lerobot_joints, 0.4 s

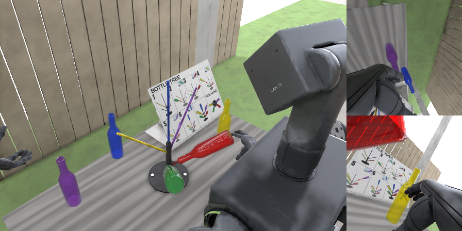R joints -47 36 9 123 -58 -35 113, 365 -406 104, 66 -13 -74, 61 -48 63, 81, tips 13 -11 103, 17 89 104, 4 89 105, -10 90 102, -24 88 86. L joints 86 51 -84 57 141 -61 118, 683 273 368, 55 -83 12, 4 17 98, 81, tips 13 10 103, 18 -89 104, 3 -90 105, -11 -90 102, -24 -88 86. Torso joints 697. Base. Camera -21 377 876, 55 -58 -60, -72 -69 1
{"right_j1.pos": -47.0, "right_j2.pos": 35.7, "right_j3.pos": 9.1, "right_j4.pos": 122.9, "right_j5.pos": -58.5, "right_j6.pos": -34.9, "right_j7.pos": 113.0, "right_grip.pos": 100, "right_thumb_x.pos": 12.6, "right_thumb_y.pos": -10.6, "right_thumb_z.pos": 103.2, "right_index_x.pos": 17.3, "right_index_y.pos": 89.3, "right_index_z.pos": 103.9, "right_middle_x.pos": 3.8, "right_middle_y.pos": 89.4, "right_middle_z.pos": 105.0, "right_ring_x.pos": -10.3, "right_ring_y.pos": 90.2, "right_ring_z.pos": 102.3, "right_little_x.pos": -23.6, "right_little_y.pos": 88.1, "right_little_z.pos": 85.5, "left_j1.pos": 85.7, "left_j2.pos": 51.1, "left_j3.pos": -83.8, "left_j4.pos": 57.5, "left_j5.pos": 141.0, "left_j6.pos": -60.9, "left_j7.pos": 117.9, "left_grip.pos": 100, "left_thumb_x.pos": 12.7, "left_thumb_y.pos": 10.3, "left_thumb_z.pos": 103.3, "left_index_x.pos": 17.7, "left_index_y.pos": -89.0, "left_index_z.pos": 104.3, "left_middle_x.pos": 3.4, "left_middle_y.pos": -89.5, "left_middle_z.pos": 105.2, "left_ring_x.pos": -10.5, "left_ring_y.pos": -90.1, "left_ring_z.pos": 102.1, "left_little_x.pos": -23.6, "left_little_y.pos": -87.9, "left_little_z.pos": 85.7, "t1.pos": 697.0, "forward.pos": 0.0, "left.pos": 0.0, "turn_left.pos": 0.0}

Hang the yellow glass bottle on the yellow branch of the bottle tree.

{"right_j1.pos": -47.1, "right_j2.pos": 35.9, "right_j3.pos": 14.7, "right_j4.pos": 119.3, "right_j5.pos": -53.4, "right_j6.pos": -27.1, "right_j7.pos": 121.9, "right_grip.pos": 100, "right_thumb_x.pos": 12.9, "right_thumb_y.pos": -10.9, "right_thumb_z.pos": 103.2, "right_index_x.pos": 17.7, "right_index_y.pos": 89.9, "right_index_z.pos": 103.8, "right_middle_x.pos": 3.8, "right_middle_y.pos": 89.5, "right_middle_z.pos": 105.0, "right_ring_x.pos": -10.2, "right_ring_y.pos": 89.5, "right_ring_z.pos": 102.4, "right_little_x.pos": -23.6, "right_little_y.pos": 88.4, "right_little_z.pos": 86.0, "left_j1.pos": 85.6, "left_j2.pos": 51.2, "left_j3.pos": -83.7, "left_j4.pos": 57.6, "left_j5.pos": 141.0, "left_j6.pos": -60.7, "left_j7.pos": 117.9, "left_grip.pos": 100, "left_thumb_x.pos": 12.6, "left_thumb_y.pos": 10.3, "left_thumb_z.pos": 103.3, "left_index_x.pos": 17.8, "left_index_y.pos": -89.0, "left_index_z.pos": 104.3, "left_middle_x.pos": 3.4, "left_middle_y.pos": -89.5, "left_middle_z.pos": 105.2, "left_ring_x.pos": -10.6, "left_ring_y.pos": -90.1, "left_ring_z.pos": 102.1, "left_little_x.pos": -23.7, "left_little_y.pos": -87.9, "left_little_z.pos": 85.7, "t1.pos": 697.0, "forward.pos": -0.1, "left.pos": 0.0, "turn_left.pos": 0.0}
